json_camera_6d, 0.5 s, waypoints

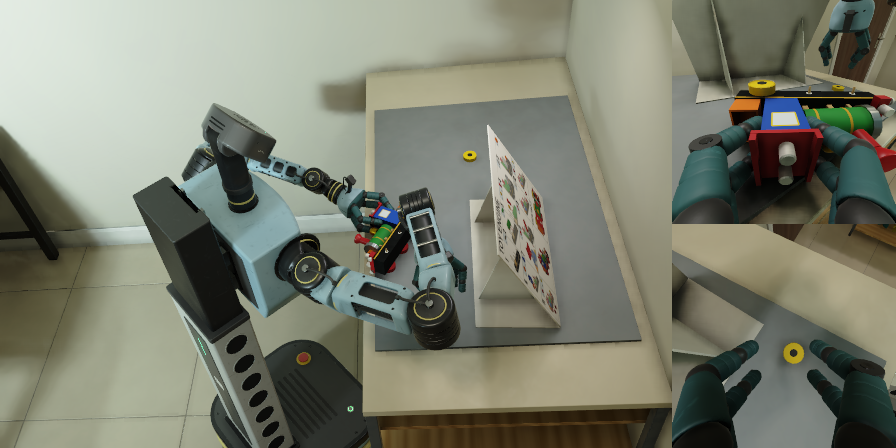R 250 154 1649, 33 88 34, -88 41 -23, 52, tips 19 -34 131, 19 34 131, -19 34 131, -19 -34 131. L 125 -12 1908, 81 48 -33, -58 62 -52, 38, tips 19 27 131, 19 -27 130, -19 -27 131, -19 27 131. Base. Camera 2213, -13 -68 -72
{"right": {"position": [0.250, 0.154, 1.649], "rotation": [0.339, 0.224, -0.914, -0.882, 0.415, -0.226], "gripper": 0.052, "thumb": [0.019, -0.034, 0.131], "index": [0.019, 0.034, 0.131], "middle": [-0.019, 0.034, 0.131], "ring": [-0.019, -0.034, 0.131]}, "left": {"position": [0.125, -0.012, 1.908], "rotation": [0.046, -0.617, -0.785, -0.583, 0.622, -0.523], "gripper": 0.038, "thumb": [0.019, 0.027, 0.131], "index": [0.019, -0.027, 0.130], "middle": [-0.019, -0.027, 0.131], "ring": [-0.019, 0.027, 0.131]}, "base": [0.000, 0.000, 0.000]}

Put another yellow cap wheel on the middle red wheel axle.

{"right": {"position": [0.248, 0.207, 1.659], "rotation": [0.053, 0.186, -0.981, -0.980, 0.199, -0.015], "gripper": 0.052, "thumb": [0.019, -0.034, 0.131], "index": [0.019, 0.035, 0.131], "middle": [-0.019, 0.034, 0.131], "ring": [-0.019, -0.034, 0.131]}, "left": {"position": [0.125, -0.012, 1.908], "rotation": [0.046, -0.619, -0.784, -0.583, 0.621, -0.524], "gripper": 0.023, "thumb": [0.019, 0.017, 0.128], "index": [0.019, -0.009, 0.125], "middle": [-0.019, -0.008, 0.125], "ring": [-0.019, 0.009, 0.126]}, "base": [0.000, 0.000, 0.000]}
